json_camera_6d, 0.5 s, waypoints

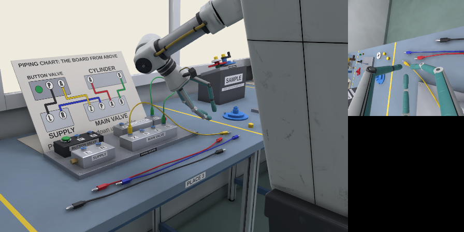R 117 -9 1068, 65 65 40, -72 70 3, 26, tips 0 -19 200, 17 10 199, -17 10 199. Base. Camera 1187, 1 -96 -29
{"arm": {"position": [0.117, -0.009, 1.068], "rotation": [0.261, 0.303, -0.917, -0.717, 0.696, 0.026], "gripper": 0.026, "thumb": [0.000, -0.019, 0.200], "index": [0.017, 0.010, 0.199], "middle": [-0.017, 0.010, 0.199]}, "base": [0.000, 0.000, 0.000]}

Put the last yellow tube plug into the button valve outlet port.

{"arm": {"position": [0.172, 0.047, 1.112], "rotation": [0.312, 0.277, -0.909, -0.687, 0.727, -0.014], "gripper": 0.026, "thumb": [0.000, -0.017, 0.200], "index": [0.016, 0.010, 0.199], "middle": [-0.016, 0.009, 0.199]}, "base": [0.000, 0.000, 0.000]}
